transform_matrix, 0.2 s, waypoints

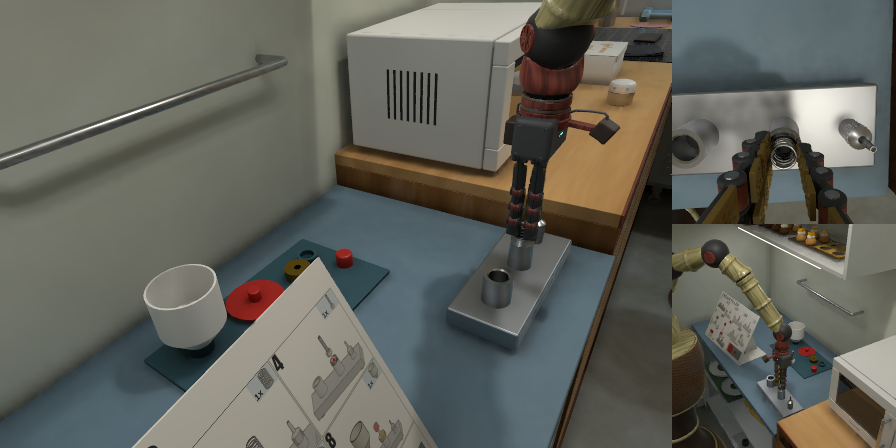R 301 -538 120, 0 0 -100, -30 -95 0, 23. Base. Camera 339 135 524, 34 -78 -53, -93 -35 -8
matrix: 0.954 -0.300 0.000 0.301 -0.300 -0.954 0.002 -0.538 0.000 -0.002 -1.000 0.120; gripper: 0.023
base: 0.000 0.000 0.000

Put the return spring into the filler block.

matrix: 0.954 -0.300 0.001 0.301 -0.300 -0.954 0.002 -0.537 0.000 -0.002 -1.000 0.121; gripper: 0.036
